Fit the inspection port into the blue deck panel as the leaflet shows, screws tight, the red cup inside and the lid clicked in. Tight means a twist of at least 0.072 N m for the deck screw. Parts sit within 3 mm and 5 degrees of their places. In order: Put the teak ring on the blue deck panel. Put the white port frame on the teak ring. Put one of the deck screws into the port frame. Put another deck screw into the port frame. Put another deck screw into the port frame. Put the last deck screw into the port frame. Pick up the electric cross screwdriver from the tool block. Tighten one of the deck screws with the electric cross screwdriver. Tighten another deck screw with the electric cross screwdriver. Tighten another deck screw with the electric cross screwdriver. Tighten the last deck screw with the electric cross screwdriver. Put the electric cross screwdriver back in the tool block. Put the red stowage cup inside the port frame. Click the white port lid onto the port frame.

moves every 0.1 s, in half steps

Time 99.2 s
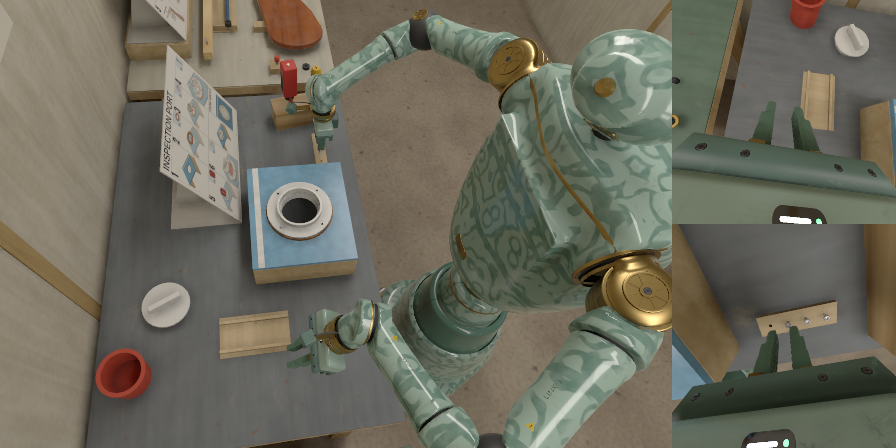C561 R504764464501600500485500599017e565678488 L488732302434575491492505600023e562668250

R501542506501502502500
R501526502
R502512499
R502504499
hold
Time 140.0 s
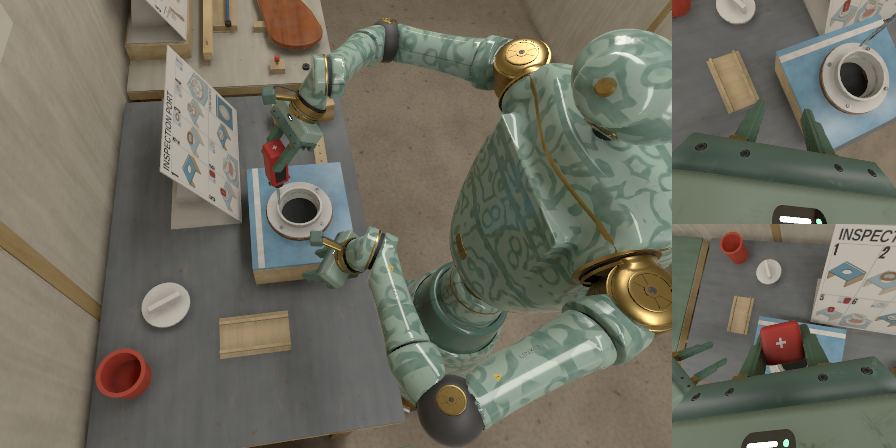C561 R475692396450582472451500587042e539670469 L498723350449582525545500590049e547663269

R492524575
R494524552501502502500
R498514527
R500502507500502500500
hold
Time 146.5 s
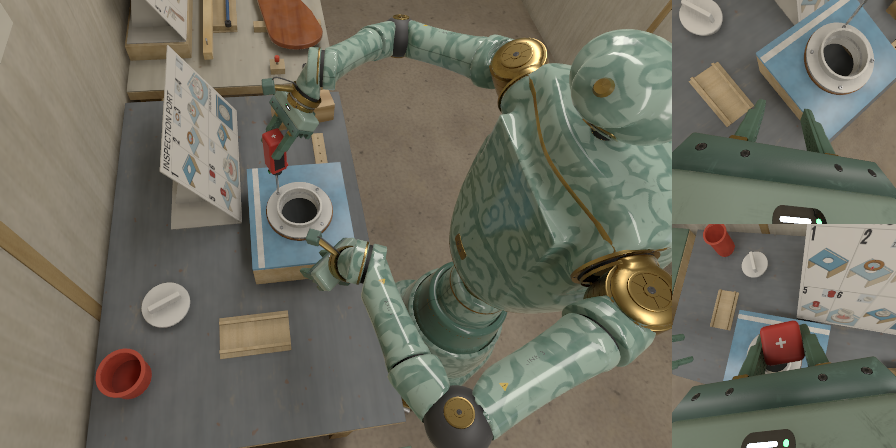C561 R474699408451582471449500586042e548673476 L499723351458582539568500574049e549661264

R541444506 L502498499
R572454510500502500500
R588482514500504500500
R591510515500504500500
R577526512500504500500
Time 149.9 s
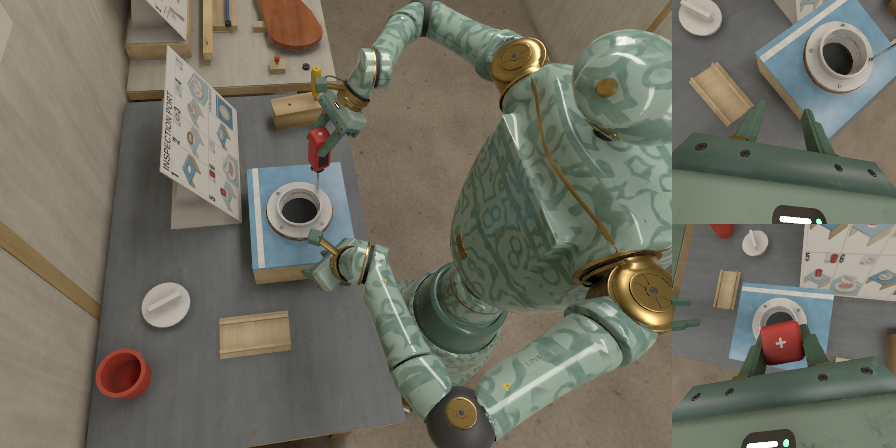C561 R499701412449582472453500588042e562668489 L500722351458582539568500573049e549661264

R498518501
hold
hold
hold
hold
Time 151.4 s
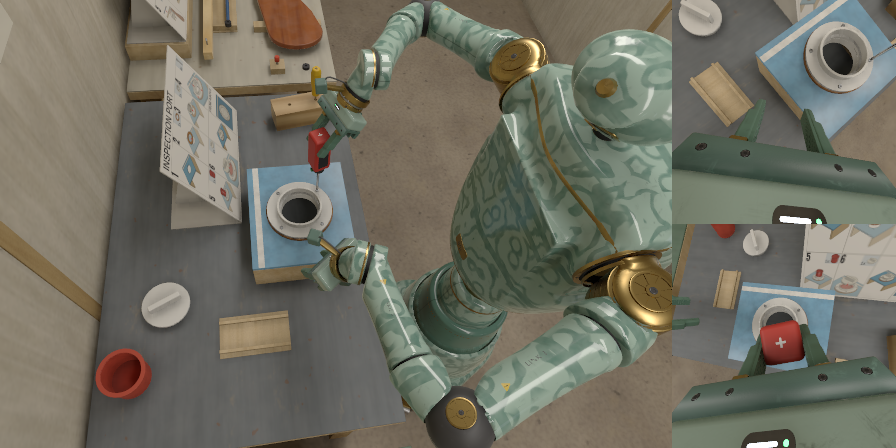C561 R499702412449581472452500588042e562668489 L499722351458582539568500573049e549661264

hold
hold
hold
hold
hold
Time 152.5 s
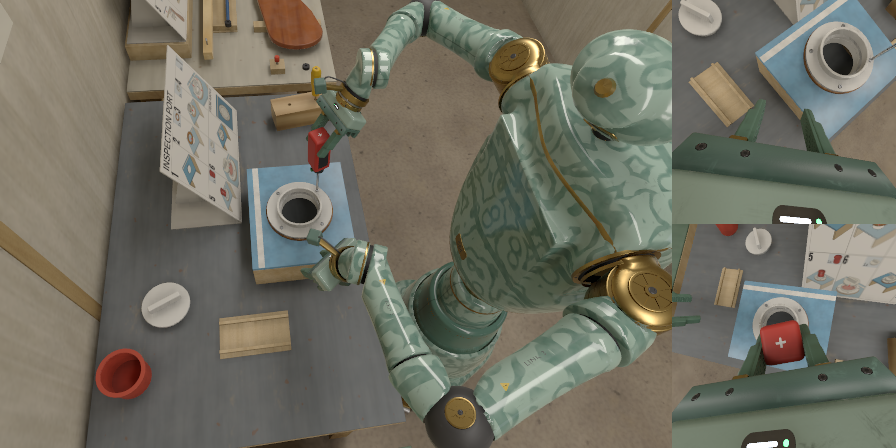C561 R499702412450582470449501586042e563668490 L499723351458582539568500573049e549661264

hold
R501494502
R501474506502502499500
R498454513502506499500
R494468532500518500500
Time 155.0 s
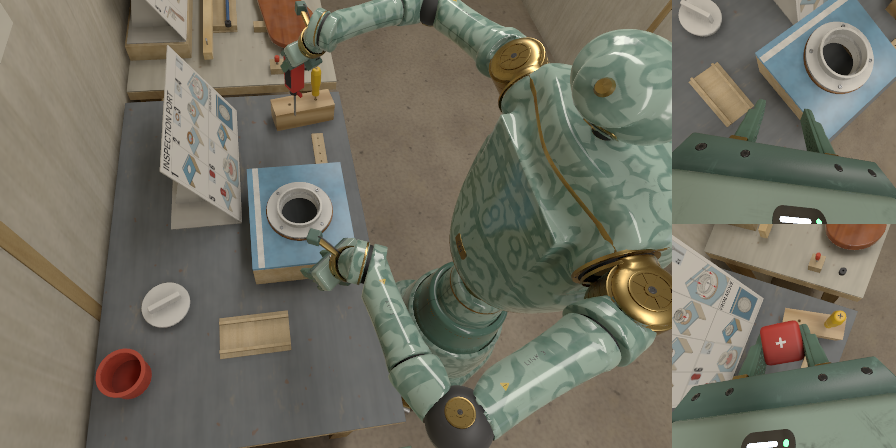C561 R482706486465582545579500562042e567663493 L499723351458582539568500573049e549661264

R491504562501536502500
R490504560501536502500
R490504557500536500500
R491504547500530500500
R495502534501522502500
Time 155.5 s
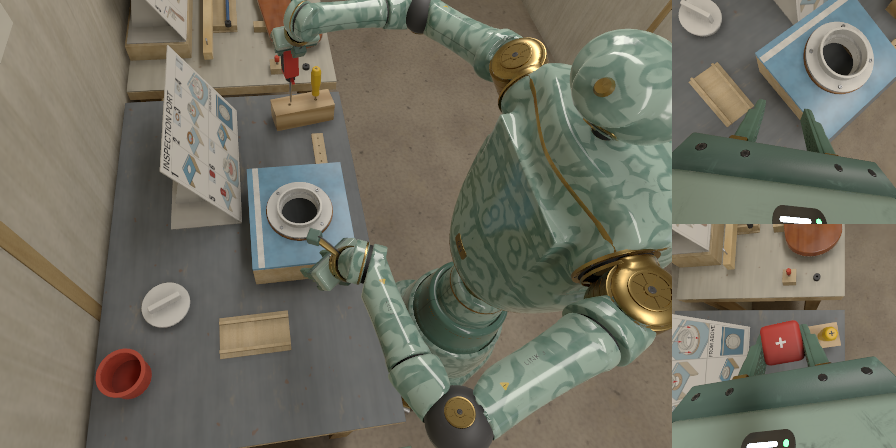C561 R479708502481582554594500534042e561666489 L499723351458582539568500573049e549661264

R499498517
hold
R502496499500500500500
hold
hold
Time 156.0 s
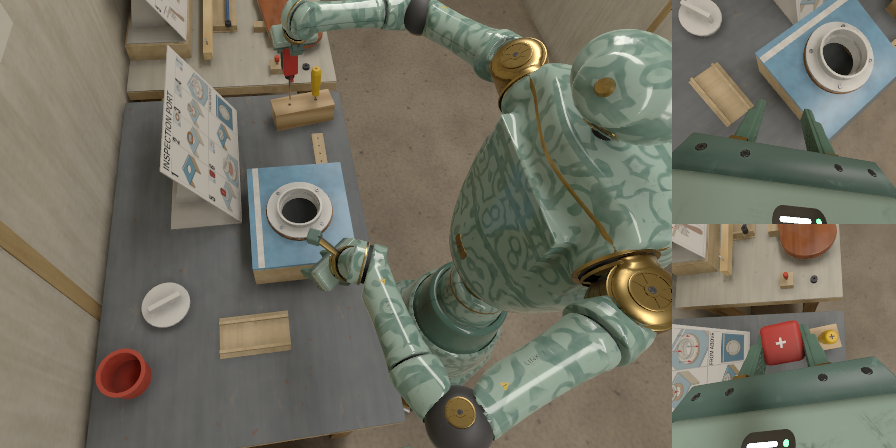C561 R479709503482582554595500531042e560666488 L499723351458582539568500573049e549661264

R502508499
R502518499
R502520499
R502518499
R502516499
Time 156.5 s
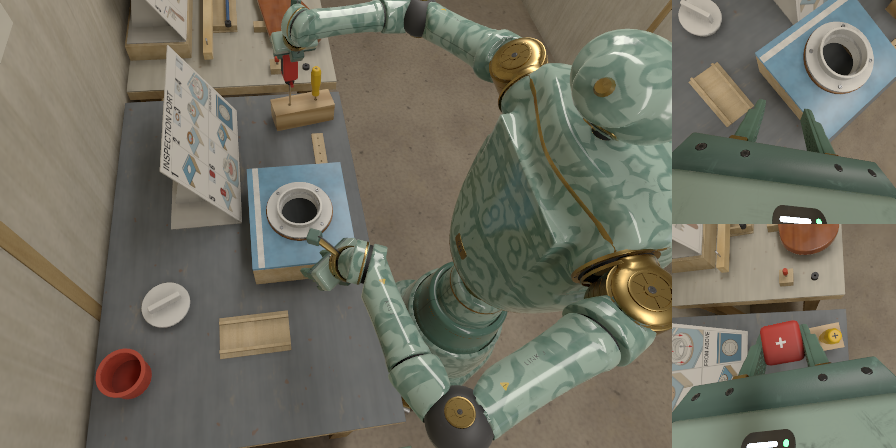C561 R479714503482582554595500531042e560667488 L499723351458582539568500573049e549661264

R502514499
hold
hold
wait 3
R502498496
R501496495
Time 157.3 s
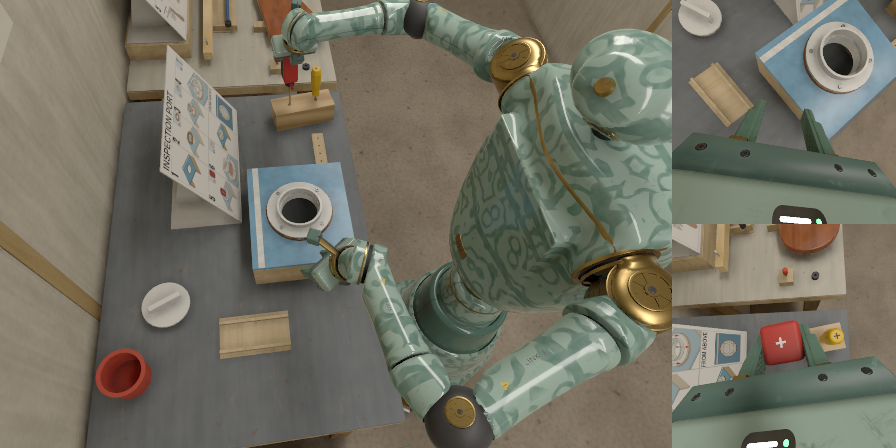C561 R479715503482581555595500531042e560668488 L499723351458582539568500573049e549661264

hold
hold
hold
R501514497
R501534497
R503546498
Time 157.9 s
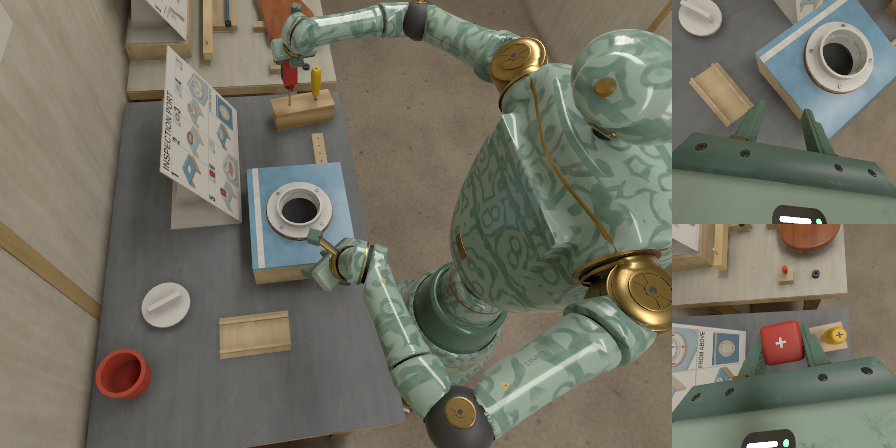C561 R479719503482581555595500531042e560670487 L499723351458582539568500573049e549661264

R502544499
R502540496
R502532496
R502520496
R501506497497500499526
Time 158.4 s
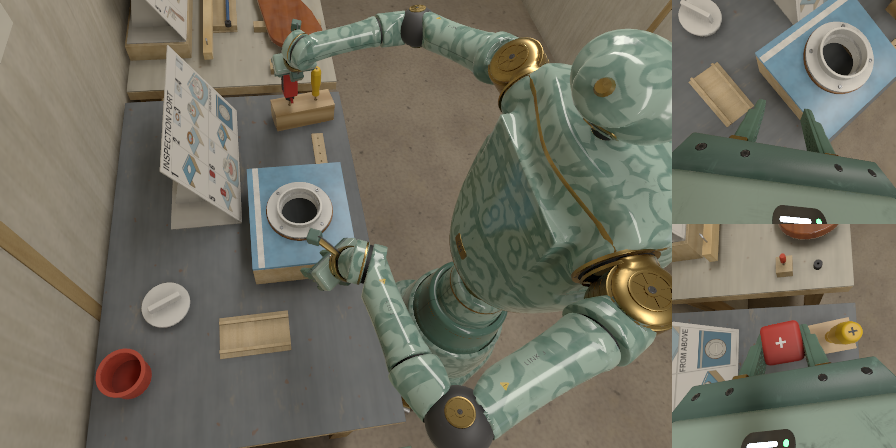C561 R479729503482581555595500531042e559673486 L499723351458582539568500573049e549661264

hold
hold
R503498501
R503496501
R503474501
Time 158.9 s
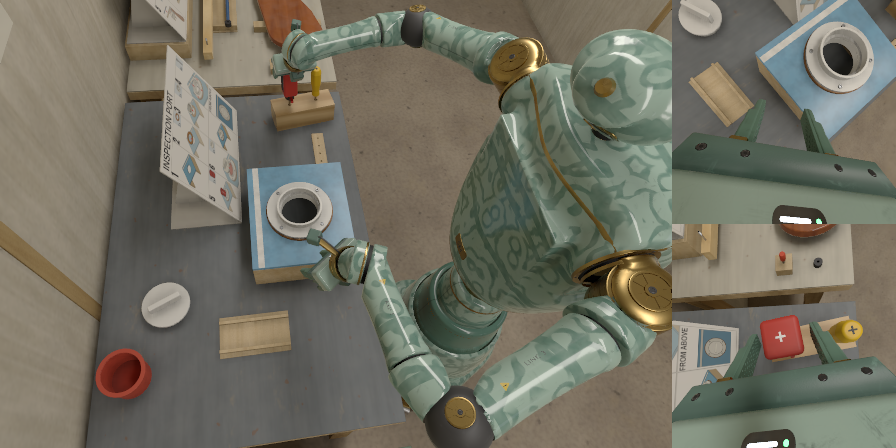C561 R479729502482582554595500531068e559673486 L499723351458582539568500573049e549661264

R502446499
R503424493500498500500
R506416482500492500500
R516430457500482500500
R523454434500474500500
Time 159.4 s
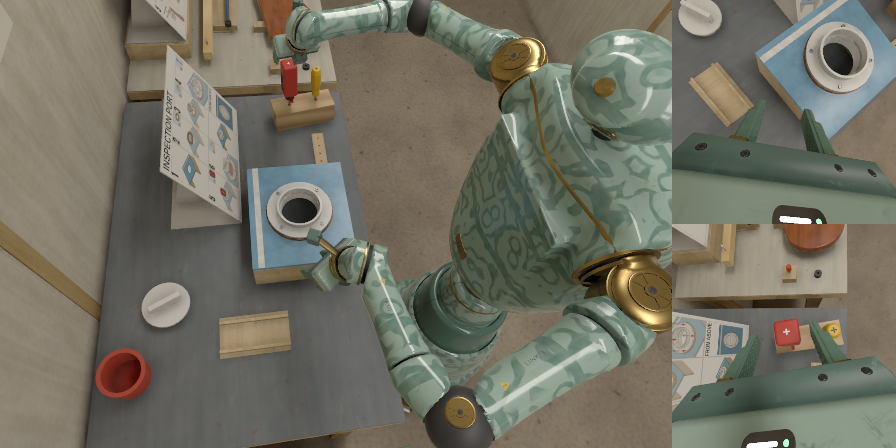C561 R481711497478582553592500538068e562666490 L499723351458582539568500573049e549661264

R527486425499468498500
R526510423501466497500
R525532422502466499500
R526546423500466500500
R526552423499466498500
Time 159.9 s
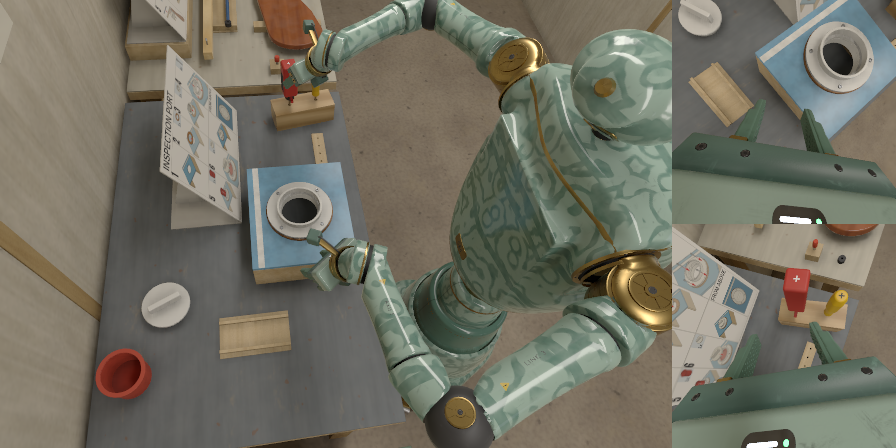C561 R487714477462581544576500565068e568665493 L499723351458582539568500573049e549661264

R526552423499466498500
R526554423497466499500
R526554423497466499500
R525552426500466500500e499518494
R525550429500468500500e496518493
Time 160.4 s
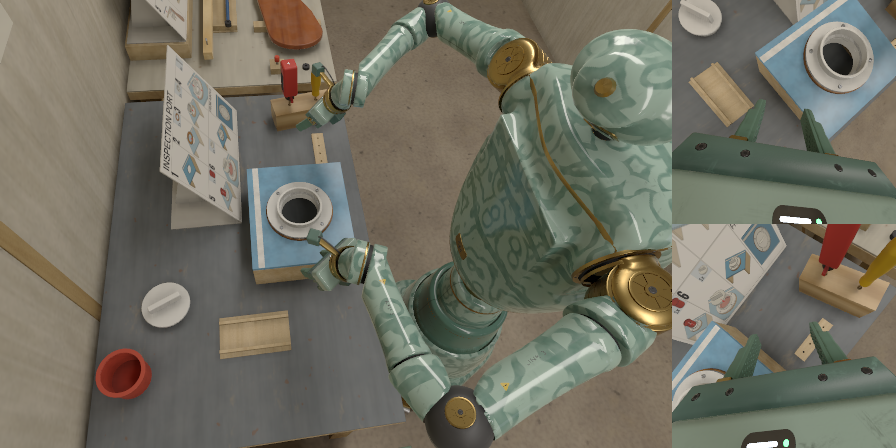C561 R494729456451582530551499586068e569670492 L499723351458582539568500573049e549661264

R521540438500474500500
R517530455500480500500
R509514476498488501500
R503504493
hold
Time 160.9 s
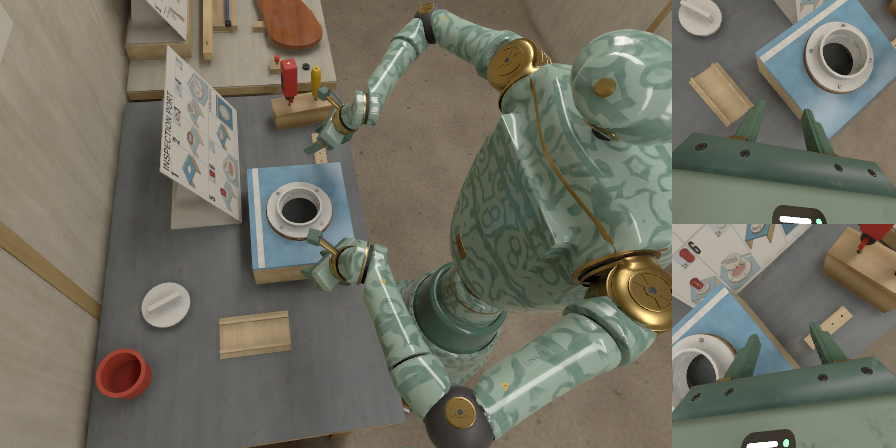C561 R498736445446582521537500593068e568674491 L499723351458582539568500573049e549661264

hold
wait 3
R499500503
hold
hold
hold
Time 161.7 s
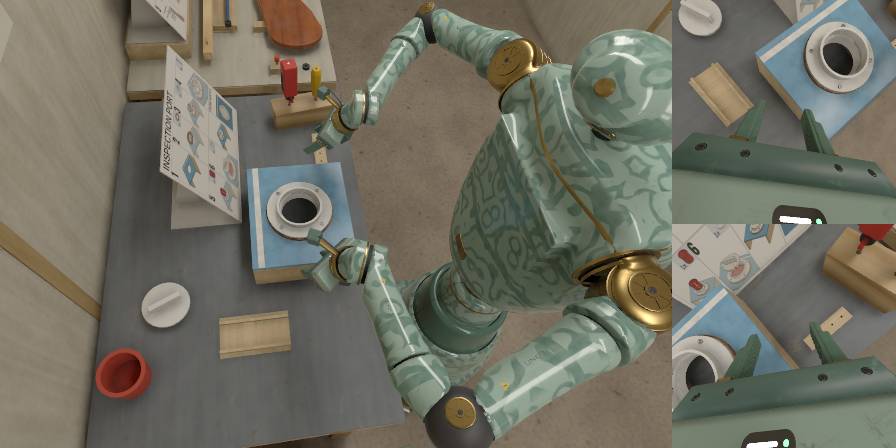C561 R497736446446582521537500593068e569674491 L499723351458582539568500573049e549661264

B500501498
B501501492
B501502483
R500500500 B502503473
B503504464
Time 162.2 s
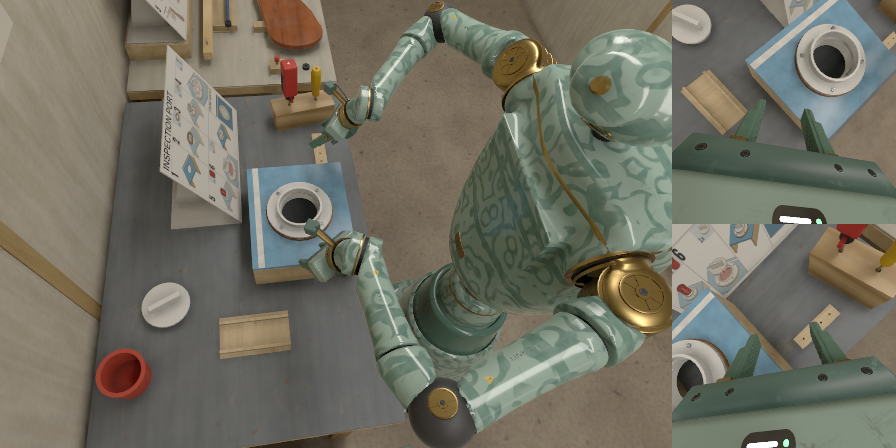C561 R502736452448582525543500590068e575674492 L498723358460582542573500569049e544661267

B503505456
B504506448
B505507441
B505508436
B505508431
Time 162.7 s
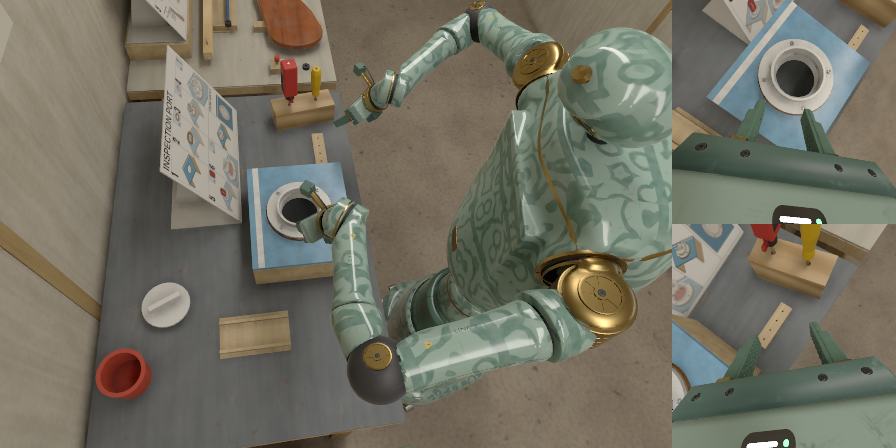C561 R522736472455582535562500579068e600674495 L497723380471582549586500551049e523661281

B506509426
B506509423
B506509422
B507509420
B507509420
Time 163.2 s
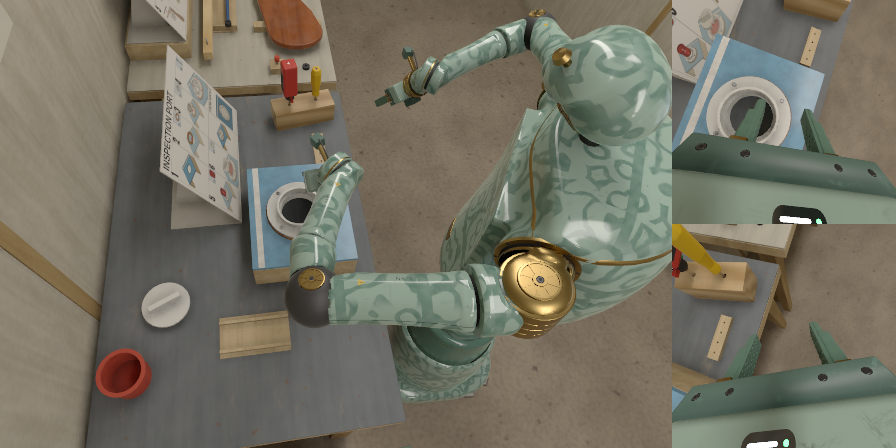C561 R552736489466582546581500559068e636674490 L503723408485582555597500526049e499661308

B506509422
B505509426
B505508429
B506508433
B505507438
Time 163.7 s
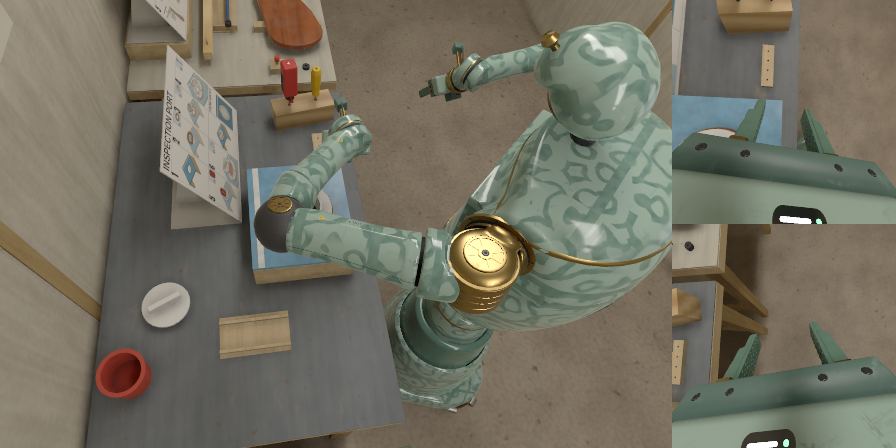C561 R589736498481582554595500532068e667674475 L518723435502582557600500496049e485661339

B504506445
B504506453
B503505461
B502503469
B502502479
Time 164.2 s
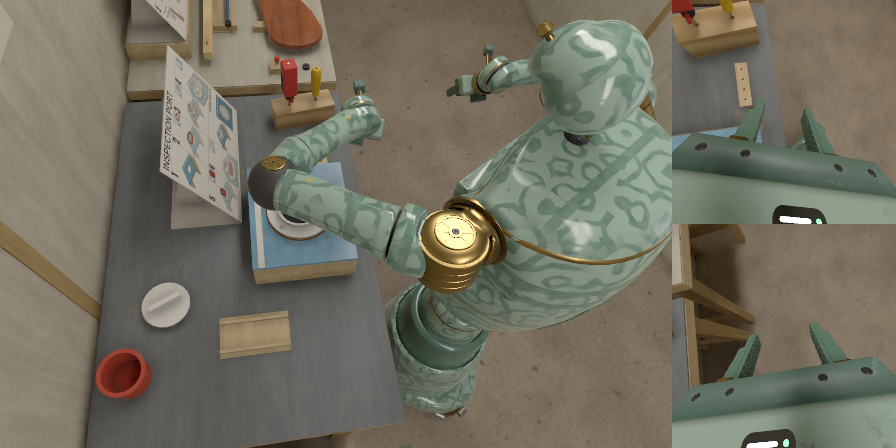C561 R609736498490582557599500517068e684674462 L529723447511582556598500480049e481661359

B501502488
hold
hold
hold
hold
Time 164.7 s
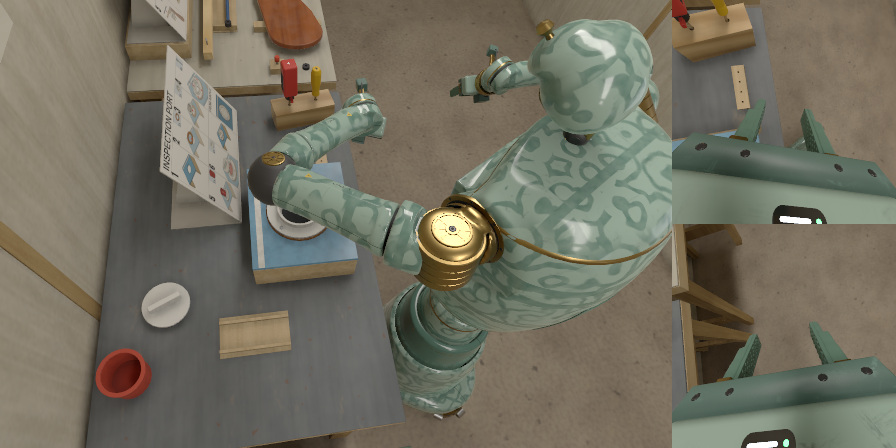C561 R611736498491582557599500516068e686674460 L530723448512582556598500479049e481661361

L480502479500490500500
L459504455500480500500
L442506435500474500500
L433508424499468498500
L429510421499464498500
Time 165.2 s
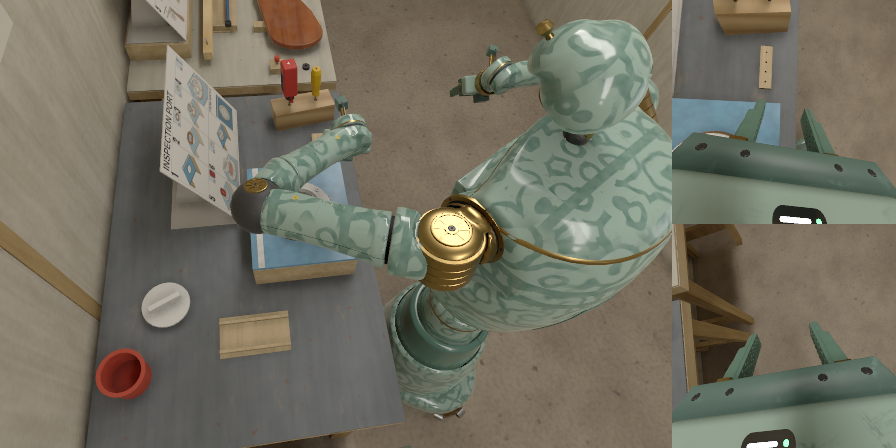C561 R610736498491582557599500516068e686674460 L516724433500582557600499502049e475662348

L429510421498464501500
L429510421498466501500
L428510420499466498500
L428510420499464498500
L428510420498464501500
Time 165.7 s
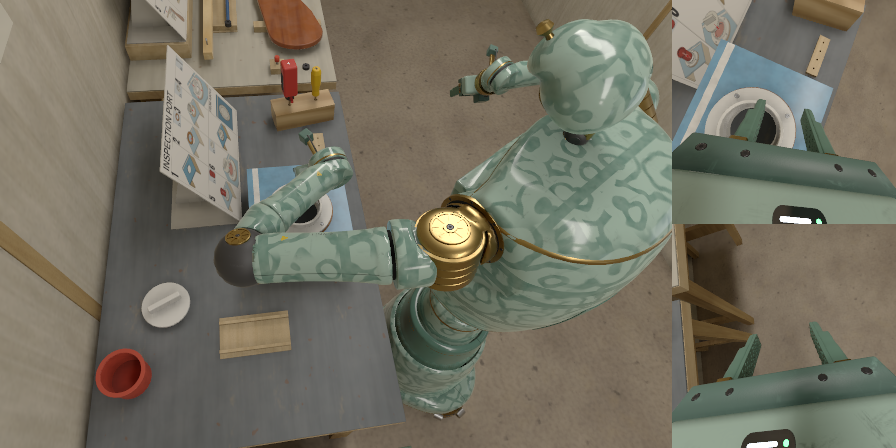C561 R610736498491582557599500516068e686674460 L496727411482582554594498535049e471662324

L430510419498466501500
L430510419497466499500
L429510417497464499500
L430508419498466501496
L430508419498466501500
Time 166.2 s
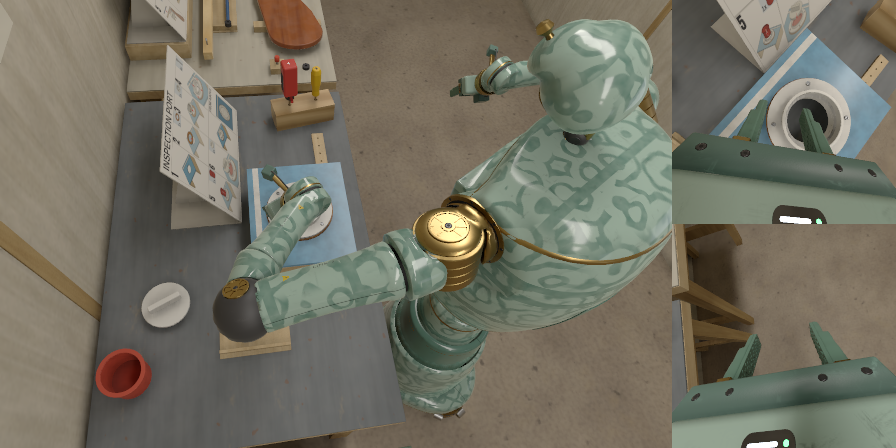C561 R610736498491582557599500516068e686674460 L475730389466583544577498563045e474660302

L430510419500464500500
L430510419500464500500
L431508418497466499500
L431508418497466499500
L431508418498466501500
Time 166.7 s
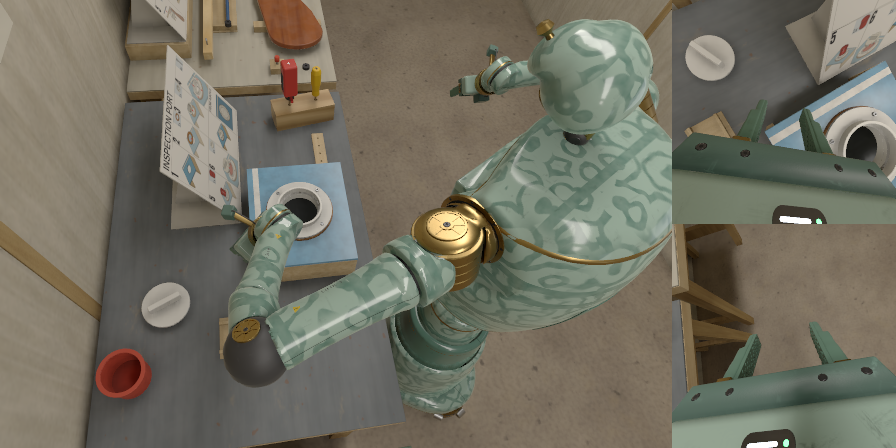C561 R610736498491582557599500516068e686674460 L456732366454584530552498585045e480656286

L431508418498466501500
L430508416498464501500
L433508417500464500500
L433508417499466498500
L433508417497466499500
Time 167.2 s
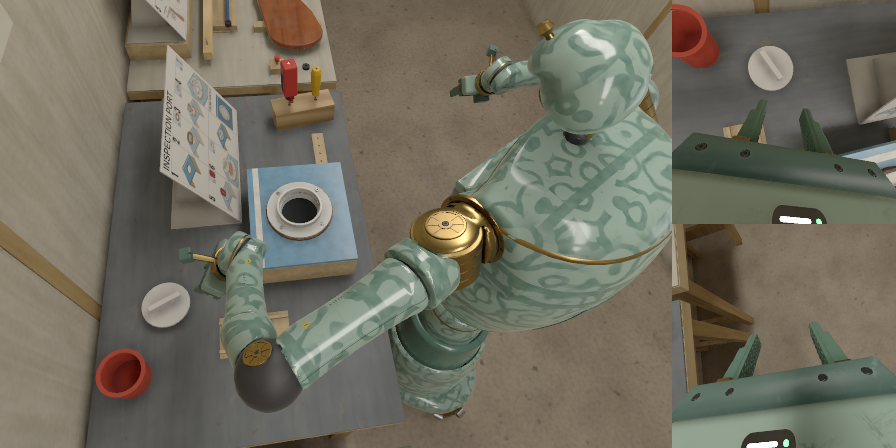C561 R611736498491582557599500516068e686674460 L436735343448584513521498598045e485653278

L433508417498466501500
L434508418498466501500
L433508417498464501500
L435508416498464501500
L436508417497466499500
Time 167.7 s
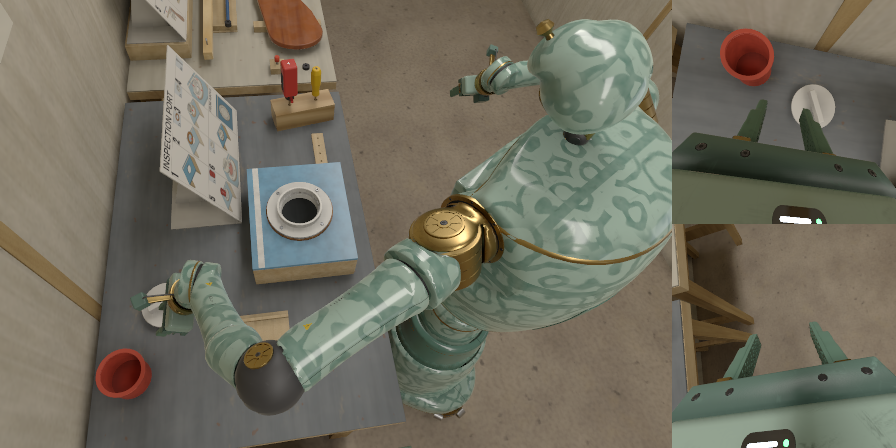C561 R610736498491582557599500516068e686674460 L417738320447585494487499599045e486652277

L436508417499466498500
L437506423500466500500
L449506435498472501500
L464504452498480501500
L481500476498490501500
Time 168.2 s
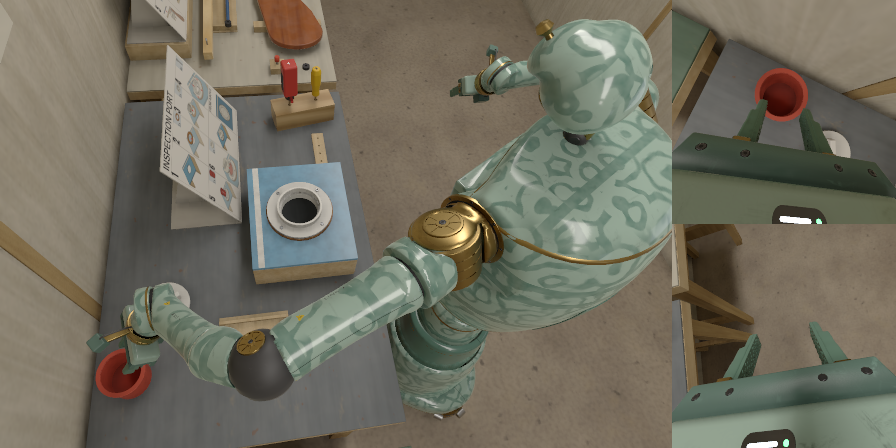C561 R610736498491582557599500516068e686674460 L403740303451585480463500593045e483655281

L494498494
hold
hold
L500500500
hold
L492512495
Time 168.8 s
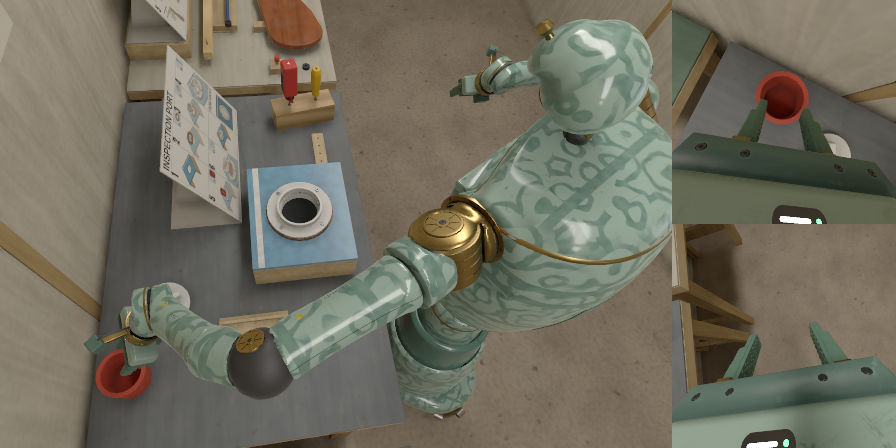C561 R610736498491582557599500516068e686674460 L402740303451585480462500593045e482655282

L478534490
L467552485
L465564484500500500500
L475562489
L490550495
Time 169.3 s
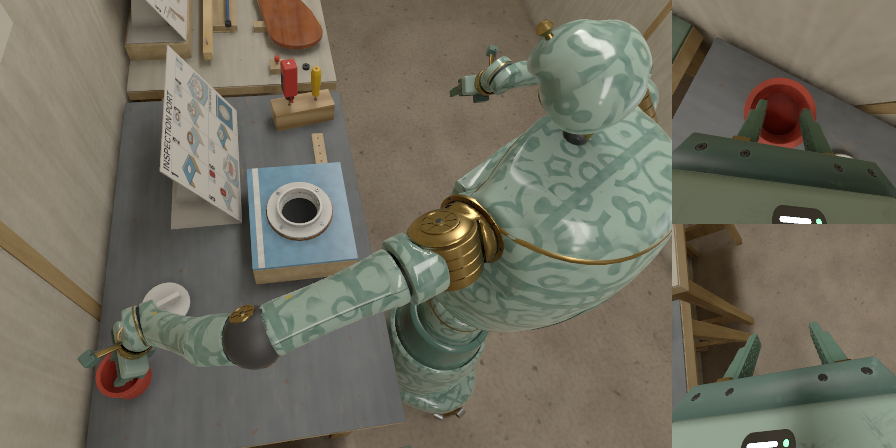C561 R610736498491582557599500516068e686674460 L395756300451585480462500593045e478665293

L499532498
L502514499
hold
hold
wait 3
L499498503
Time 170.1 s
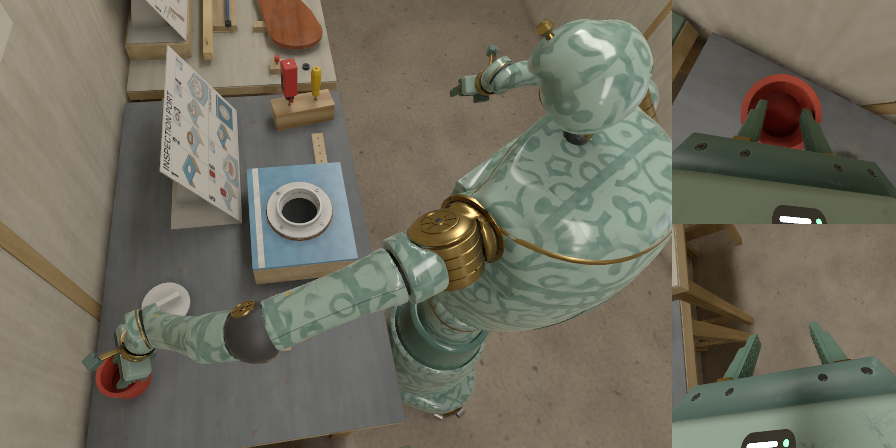C561 R610736498491582557599500516068e686674460 L395759300451585480462500593045e478668296

hold
hold
hold
L500500500500500500529
hold
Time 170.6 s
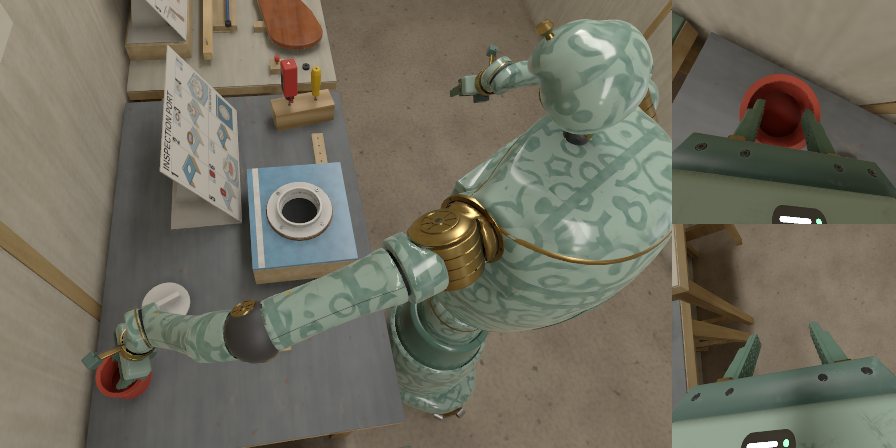C561 R610736498491582557599500516068e686674460 L395758300451585480462500593062e478668296

hold
hold
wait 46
L503484501
L504458502500502500500
L517444520500506500500
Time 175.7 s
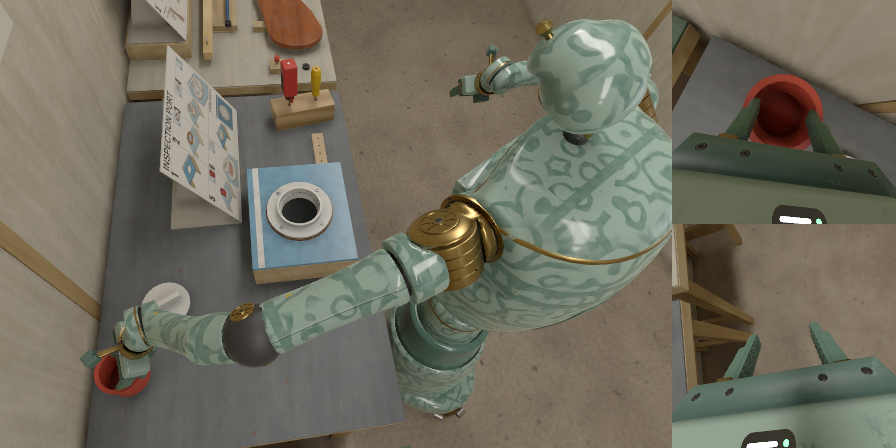C561 R610736498491582557599500516068e686674460 L395754300451585480463500593063e478665293

L541446545500516500500
L555450565500524500500
L561458570502526499500
L563462574502526499500
L564464576501526497500
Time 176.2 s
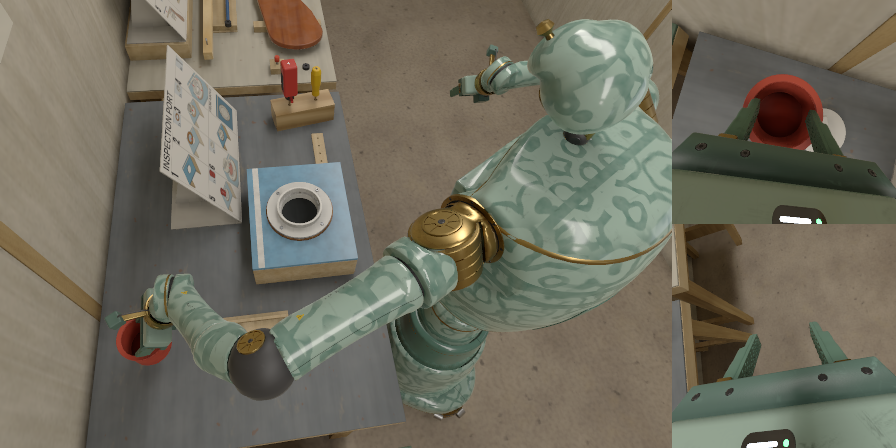C561 R610736498491582557599500516068e686674460 L410741317448585491483500599064e483655281

L564462576501526497500
L565462577502528499500
L565462577502528499500
L564464576500528500500
L564462576500526500500
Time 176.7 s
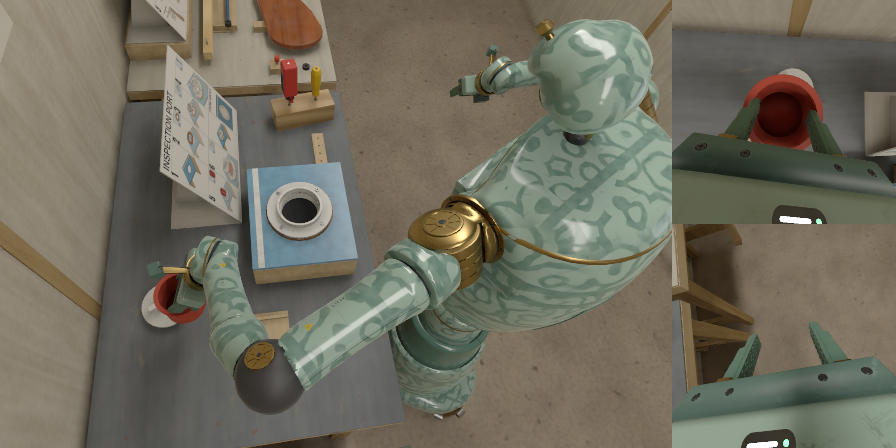C561 R610736498491582557599500516068e686674460 L428730337447585504509500600064e486651277

L567462576501526497500
L567464576501528497500
L565462577502528499500
L567462576502528499500
L567462576500528500500
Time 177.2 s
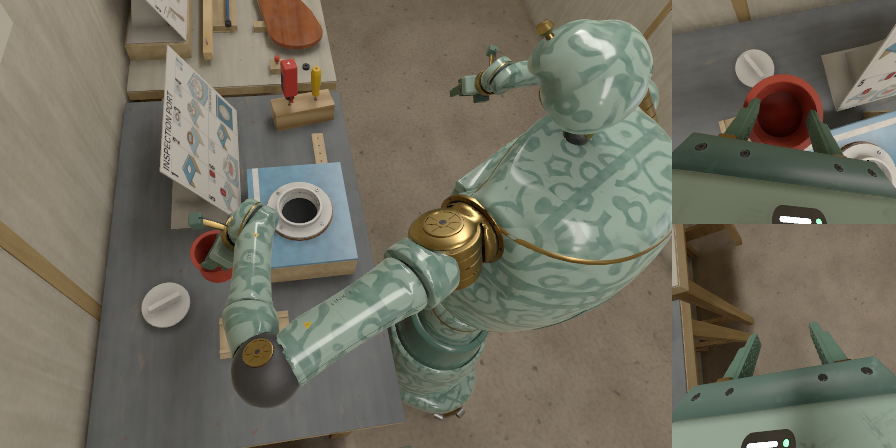C561 R610736498491582557599500516068e686674460 L447720358450585518534500594064e484652280

L567464576500526500500
L567466576501526497500
L568476578501528497500e472508547
L571488579500528500500e471514560
L571502579500528500500e471518564
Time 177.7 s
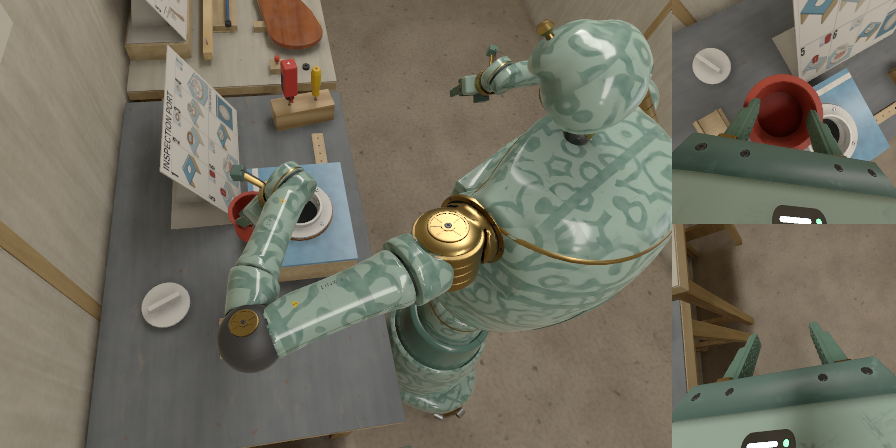C561 R610736498491582557599500516068e686674460 L466712379456585530557500582064e477656292

L572522576502528499500
L569530575502528499500
L570532572500528500500
L562530563500524500500
L549524550502518499500
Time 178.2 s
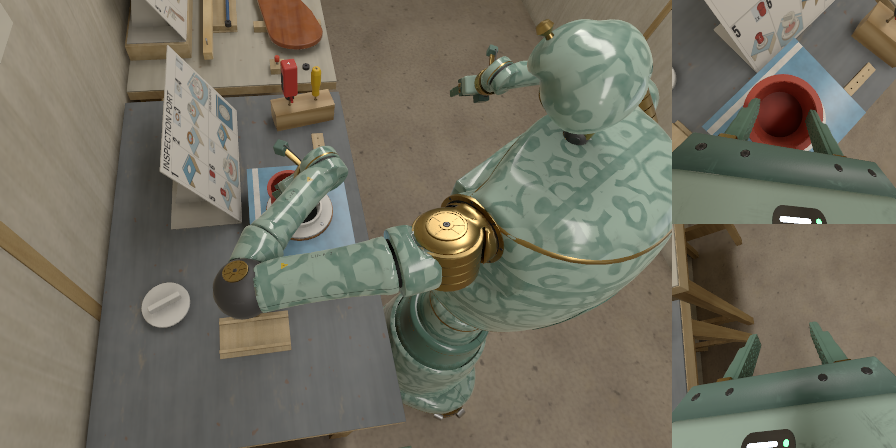C561 R610736498491582557599500516068e686674460 L485720399465585540576501565064e472664313

L531516532502512499500
L514506512
hold
hold
hold
